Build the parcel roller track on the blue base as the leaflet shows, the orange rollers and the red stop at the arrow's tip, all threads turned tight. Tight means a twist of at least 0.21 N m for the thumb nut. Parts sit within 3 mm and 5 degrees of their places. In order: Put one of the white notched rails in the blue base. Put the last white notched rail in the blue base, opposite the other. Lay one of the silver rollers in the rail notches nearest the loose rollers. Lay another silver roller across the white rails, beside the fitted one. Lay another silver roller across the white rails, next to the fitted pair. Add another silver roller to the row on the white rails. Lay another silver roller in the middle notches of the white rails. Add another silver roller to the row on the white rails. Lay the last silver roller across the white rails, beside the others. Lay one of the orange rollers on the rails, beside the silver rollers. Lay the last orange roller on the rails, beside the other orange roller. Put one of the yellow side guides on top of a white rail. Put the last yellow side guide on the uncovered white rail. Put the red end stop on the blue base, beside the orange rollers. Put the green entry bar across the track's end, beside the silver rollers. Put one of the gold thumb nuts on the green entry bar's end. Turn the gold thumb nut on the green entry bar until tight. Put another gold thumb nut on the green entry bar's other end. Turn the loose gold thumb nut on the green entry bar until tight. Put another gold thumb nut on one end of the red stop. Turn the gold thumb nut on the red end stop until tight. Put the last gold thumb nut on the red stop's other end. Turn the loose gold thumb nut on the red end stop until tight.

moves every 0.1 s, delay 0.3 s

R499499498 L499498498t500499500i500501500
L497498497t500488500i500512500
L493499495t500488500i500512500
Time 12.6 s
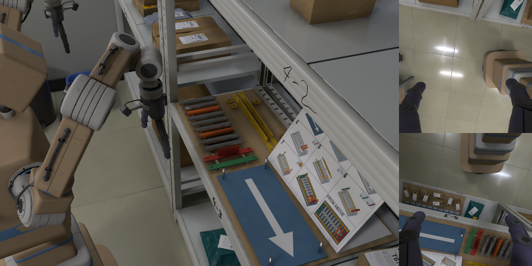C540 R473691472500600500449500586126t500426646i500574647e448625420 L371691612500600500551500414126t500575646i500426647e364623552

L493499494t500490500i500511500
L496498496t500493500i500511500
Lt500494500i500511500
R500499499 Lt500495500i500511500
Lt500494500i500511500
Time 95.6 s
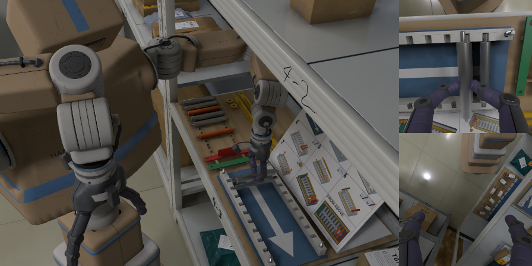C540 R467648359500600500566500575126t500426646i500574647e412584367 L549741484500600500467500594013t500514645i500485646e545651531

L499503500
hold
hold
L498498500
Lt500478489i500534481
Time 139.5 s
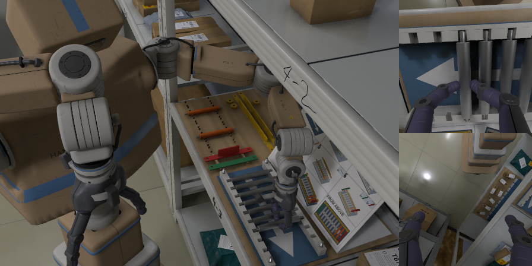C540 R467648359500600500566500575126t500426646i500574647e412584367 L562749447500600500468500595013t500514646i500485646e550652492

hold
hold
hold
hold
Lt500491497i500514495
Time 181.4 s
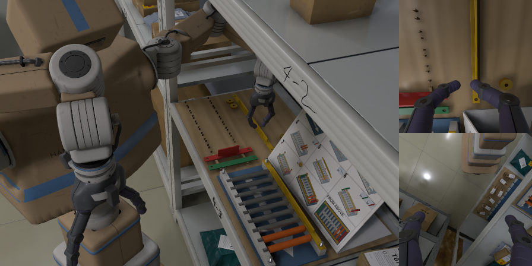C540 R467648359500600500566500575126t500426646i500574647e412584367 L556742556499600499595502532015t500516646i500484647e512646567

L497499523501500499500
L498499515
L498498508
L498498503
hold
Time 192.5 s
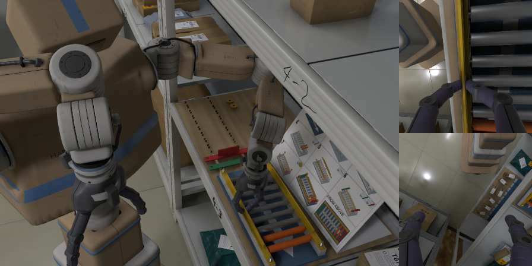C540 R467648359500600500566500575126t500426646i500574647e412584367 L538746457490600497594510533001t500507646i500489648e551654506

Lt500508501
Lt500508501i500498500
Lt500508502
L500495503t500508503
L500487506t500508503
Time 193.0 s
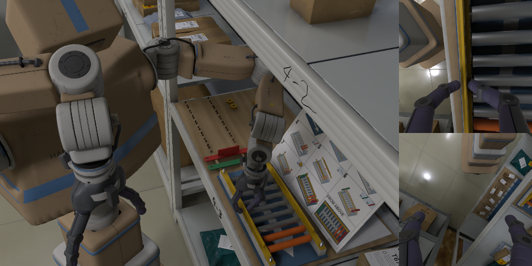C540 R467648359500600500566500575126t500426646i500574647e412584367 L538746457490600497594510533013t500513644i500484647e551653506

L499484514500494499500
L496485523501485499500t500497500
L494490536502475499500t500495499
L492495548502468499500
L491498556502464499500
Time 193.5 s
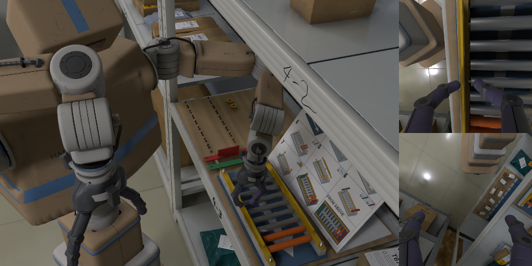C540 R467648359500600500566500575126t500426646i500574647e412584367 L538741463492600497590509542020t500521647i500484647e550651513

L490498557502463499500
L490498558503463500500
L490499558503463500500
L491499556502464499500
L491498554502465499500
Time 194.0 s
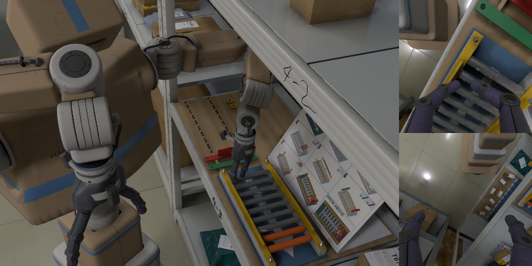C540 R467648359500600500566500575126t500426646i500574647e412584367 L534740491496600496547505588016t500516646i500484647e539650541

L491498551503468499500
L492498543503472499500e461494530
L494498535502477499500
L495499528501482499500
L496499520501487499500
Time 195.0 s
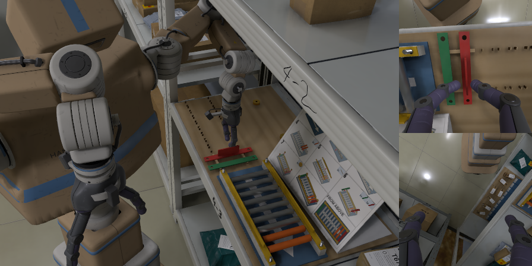C540 R467648359500600500566500575126t500426646i500574647e412584367 L528740528500600500467500595016t500516646i500484647e508643569

L499505500
L499512500
L499518500499500500500
L499520500
L499515500
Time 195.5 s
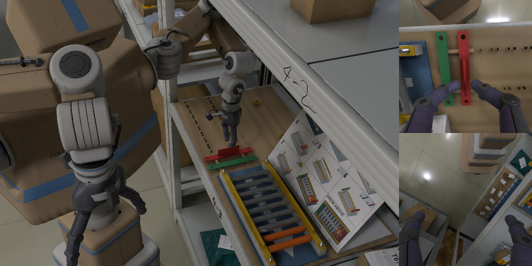C540 R467648359500600500566500575126t500426646i500574647e412584367 L528743528500600501467500594016t500516646i500484647e509644568

L499508500
L498502500
hold
hold
L499499500
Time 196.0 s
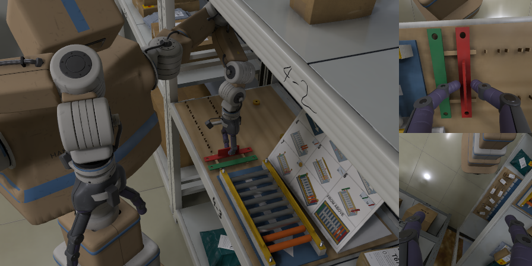C540 R467648359500600500566500575126t500426646i500574647e412584367 L528750528500600500467500595016t500516646i500484647e512645567

hold
Lt500495500i500505500
hold
Lt500495500i500505500
Lt500495500i500505500
Lt500495500i500505500
Lt500495500i500505500
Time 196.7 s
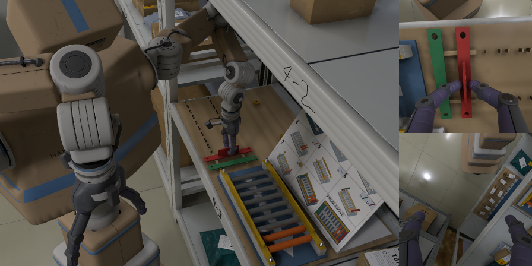C540 R467648359500600500566500575126t500426646i500574647e412584367 L528750528500600500467500595008t500512646i500488647e512645567

Lt500497499i500504498
Lt500493496i500511494
Lt500489493i500518490
Lt500488493i500519490
Lt500488494
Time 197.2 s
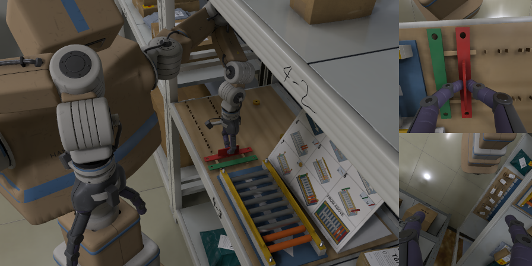C540 R467648359500600500566500575126t500426646i500574647e412584367 L528750528500600500467500595000t500508646i500491647e512645567

Li500518491
L499497500
L499492500e495501502
L499486499e494501504
L499476496e493499503
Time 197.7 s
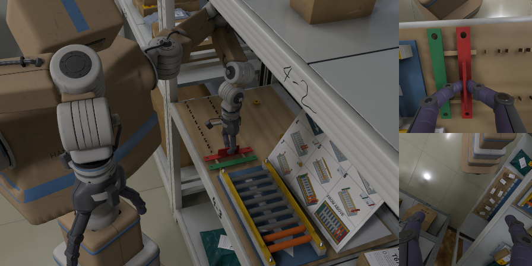C540 R467648359500600500566500575126t500426646i500574647e412584367 L528750528500600500467500595000t500507645i500492646e512645567

L501469491
L508471475
L516480457
L521490444
L523496438
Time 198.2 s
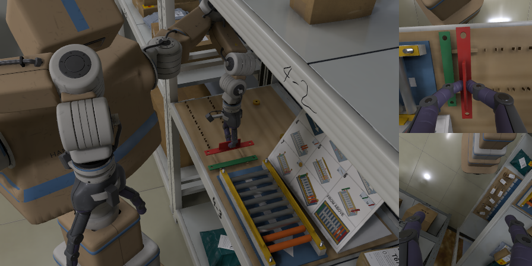C540 R466648359500600500566500575126t500426646i500574647e412584367 L530739523500600499467501595000t500507645i500492646e512645567

L522498437
L522498436
L522498435e537500437
L522498437e530490434
L524498436e523486432
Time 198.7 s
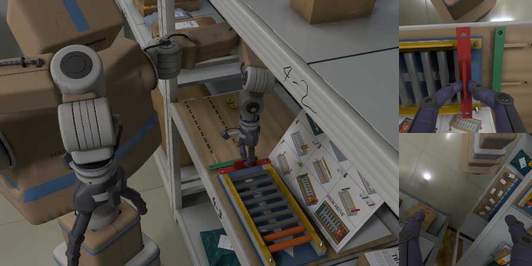C540 R467648359500600500566500575126t500426646i500574647e412584367 L543737492500600500467500594000t500507645i500492646e540649540

L524498436e515487433
L523497436
L522497438
L522498439
L520499443
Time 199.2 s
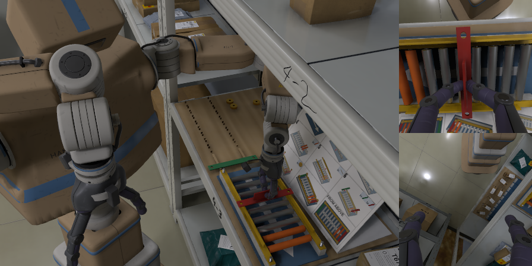C540 R467648359500600500566500575126t500426646i500574647e412584367 L556737459499600500467499594000t500507645i500492646e551644506

L517499449
L515499456
L512499466
L509500474
L505501483
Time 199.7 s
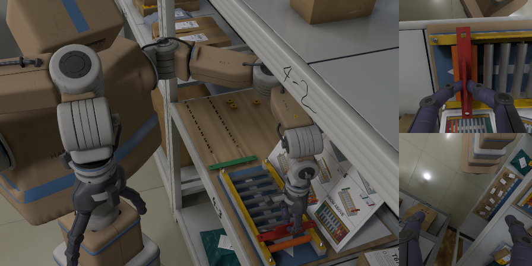C540 R467648359500600500566500575126t500426646i500574647e412584367 L567737430499600500467500594000t500507645i500492646e546646474

L502501491
L501500497
L499499500
hold
hold
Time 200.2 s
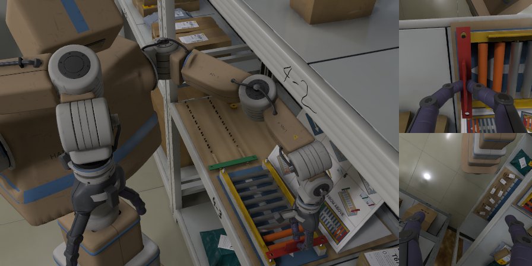C540 R467648359500600500566500575126t500426646i500574647e412584367 L571737421500600500467500595000t500507645i500492646e538649461

hold
hold
L497498503
L497498504
hold
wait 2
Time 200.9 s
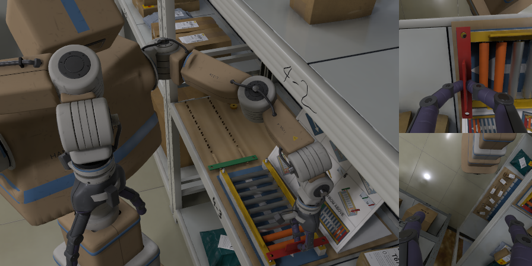C540 R467648359500600500566500575126t500426646i500574647e412584367 L571737421500600500467500595000t500507645i500492646e538649461

hold
L498499502
L498501502
L497502502
L497502501
L498502501
L498502501
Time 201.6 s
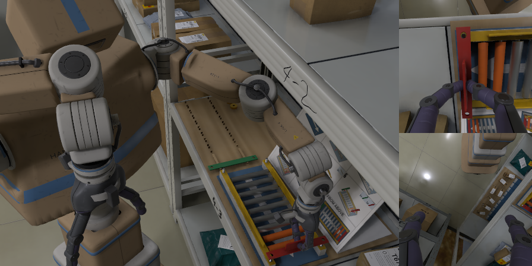C540 R467648359500600500566500575126t500426646i500574647e412584367 L571738421500600500467500595000t500507645i500492646e539649462

L498503502
L498503502
L498503502
L497503502
L497503502
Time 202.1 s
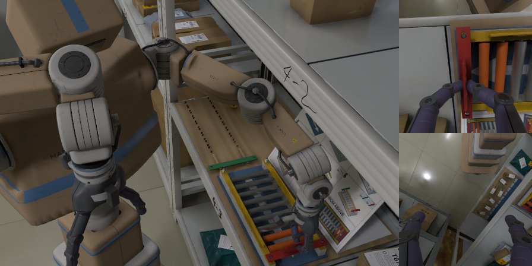C540 R467648359500600500566500575126t500426646i500574647e412584367 L571740421500600500467500595000t500507645i500492646e538651461

L498503502
L498503501
hold
L497499502
hold
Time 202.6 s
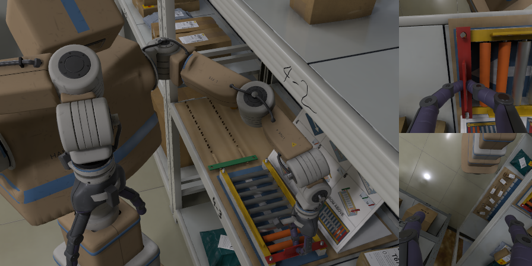C540 R467648359500600500566500575126t500426646i500574647e412584367 L571743421500600500467500594000t500507645i500492646e537653460

hold
hold
L498499502
L498499503
L497499503
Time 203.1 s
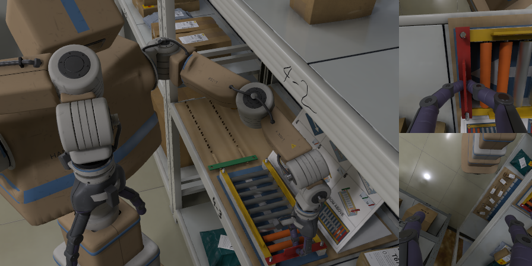C540 R467648359500600500566500575126t500426646i500574647e412584367 L571744421500600500467500595000t500507645i500492646e537653460

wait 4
Lt500494498i500510496
Lt500499500i500501500
Lt500502500i500498500
L498500502t500504500i500496500
Lt500511500i500490500
Lt500514500i500486500
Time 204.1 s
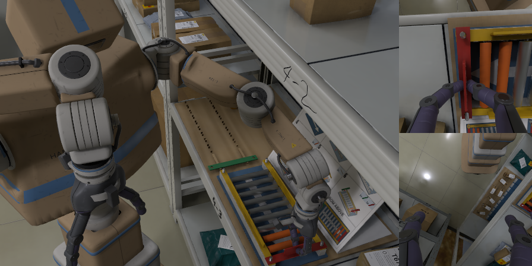C540 R467648359500600500566500575126t500426646i500574647e412584367 L571744421500600500467500595000t500508646i500491646e538653460

Lt500510500i500490500
hold
hold
hold
L497494502
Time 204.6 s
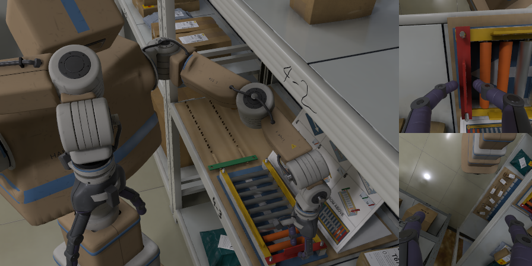C540 R467648359500600500566500575126t500426646i500574647e412584367 L571744421500600500467500595028t500522646i500478646e537653460

L497486502
L498479508
L499475519500499500500e517479525
L500479530
L501488539500498500500
L501495540
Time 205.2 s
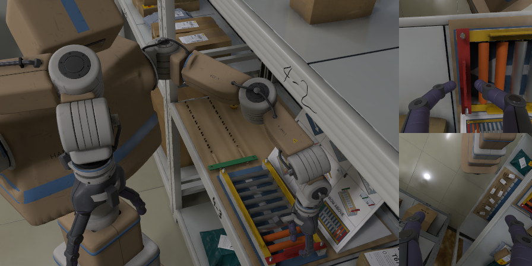C540 R467648358500600500566500575126t500426646i500574647e412584367 L571738423500600499467501594029t500523646i500477646e542647467

L501498535500498501500
L500500528
L499502520
L499501513
hold
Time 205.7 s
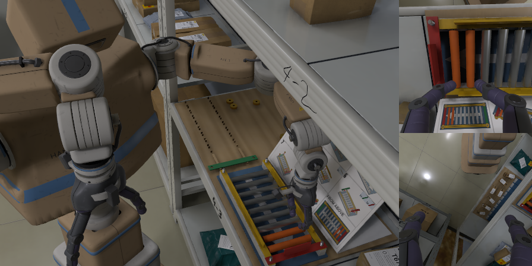C540 R467648359500600500566500575126t500426646i500574647e412584367 L572734441501600499464501593029t500523646i500477646e550644487

hold
hold
hold
hold
L499498499
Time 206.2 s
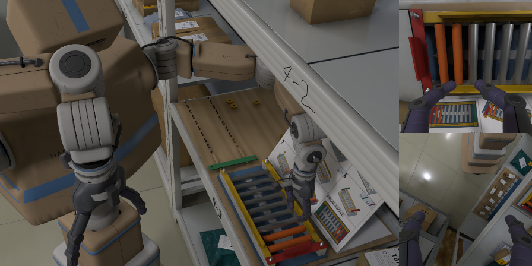C540 R467648359500600500566500575126t500426646i500574647e412584367 L572735446500600499464501593029t500523646i500477646e550644490

hold
hold
L498499500
hold
B499500499
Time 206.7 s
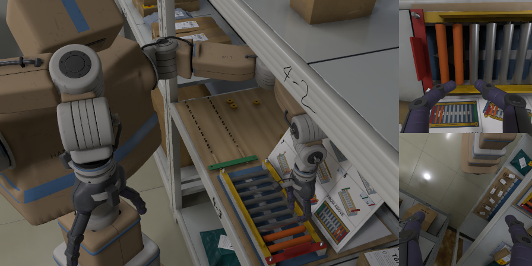C540 R467648359500600500566500575126t500426646i500574647e412584367 L572735445500600499464501593029t500523646i500477646e550644490

B491503492
B477509479
B464514466
B456517458
B453518456
B459516461
B471511473
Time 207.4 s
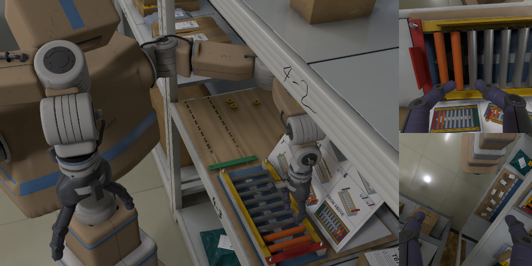C540 R454648366500600500571500570126t500426646i500574647e397583381 L566735445500600499471501596029t500523646i500477646e547644493

hold
hold
hold
hold
hold
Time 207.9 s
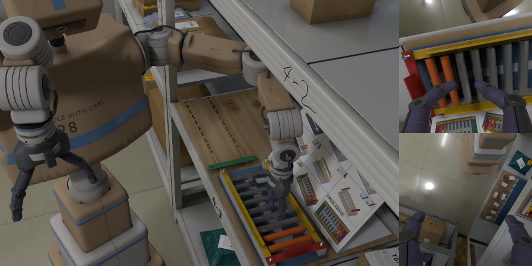C540 R439648379500600500578500563126t500426646i500574647e387584395 L557735447500600499480501598029t500523646i500477646e543645493

hold
hold
hold
hold
hold
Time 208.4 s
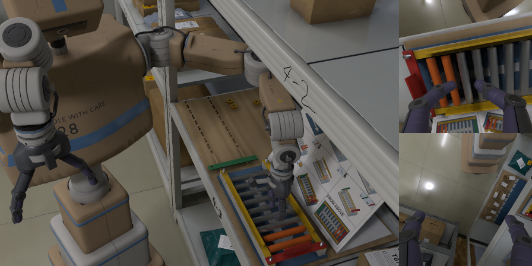C540 R439648379500600500577500563126t500426646i500574647e386584395 L557735446500600499480501598029t500523646i500477646e543644494

L498498502
L495498509
L493498517500499500500
L489498528500498500500e507495526
L486499538500498500500e508494535
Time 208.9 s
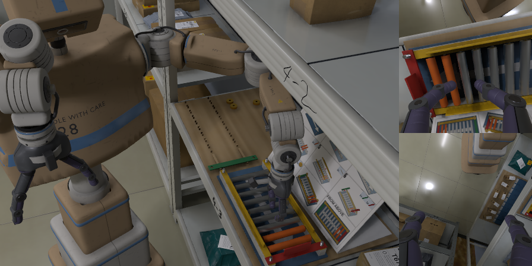C540 R439648378500600500577500563126t500426646i500574647e386584395 L557735447500600499480501598029t500523646i500477646e544644496

L482499548500498500500e507495544
L480499554501497500500
L479499556501497501500
L479500557501497501500
L479499558500497501500
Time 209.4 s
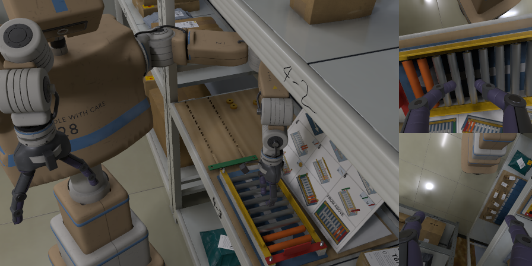C540 R439648378500600500578500563126t500426646i500574647e386583395 L551735465501600499477501597029t500523646i500477646e547642517

L478499558500497500500
L479499556501497500500
L480500552501497501500
L483503545501497501500
L486505538501497500500
